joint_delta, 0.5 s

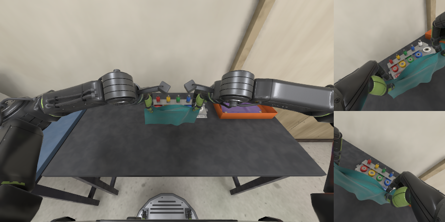R joints 97 49 -83 130 -119 82 -96, 445 -115 1065, 8 15 -99, 100 1 8, 0, tips 16 40 123, 18 55 124, 7 45 62, -10 43 56, -22 42 51. L joints 84 36 -70 128 54 -96 85, 440 67 1064, 8 -15 -99, -100 1 -8, 0, tips 15 -37 125, 16 -53 126, 6 -45 63, -11 -43 56, -22 -42 51. Torso joints 426. Base. Head 0 46. Camera 104 3 1397, 69 0 -72, 0 -100 0

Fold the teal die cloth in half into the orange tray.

R500499500500500500501501t501518492i502484493m500500500r500500500l500500500 L500501501500501500499501t501487496i502514495m500500500r500500500l500500501 B501387503
